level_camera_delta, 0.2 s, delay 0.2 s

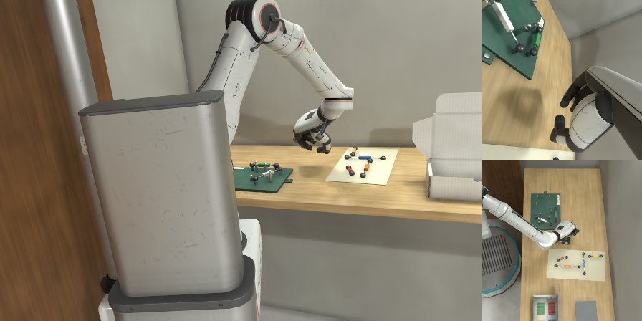R 226 437 1351, 27 86 44, -73 -11 67, 8, tips 24 46 155, 25 88 157, 9 62 105, -14 57 94, -31 56 84. Camera 496, -3 31 95, 99 11 0

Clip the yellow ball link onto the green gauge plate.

R588516553509481495499t500501500i500499500m500500500r500500500l500500500
